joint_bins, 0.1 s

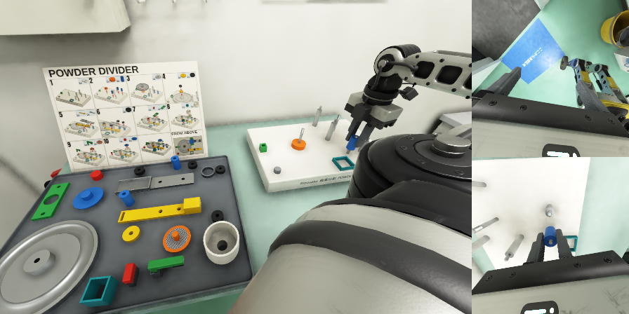R joints 80 128 -84 102 -84 86 -90, 138 -612 101, 0 0 -100, -90 43 0, 23. L joints 73 117 -53 128 -71 101 -165, 215 440 197, 0 0 -100, 0 -100 0, 110. Torso joints 442. Base. Head -47 42. Camera 97 -61 422, 51 -55 -67, -73 -68 0

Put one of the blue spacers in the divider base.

128 128 126 128 128 127 128 0 128 128 128 128 128 128 128 255 128 128 128 128 128 128
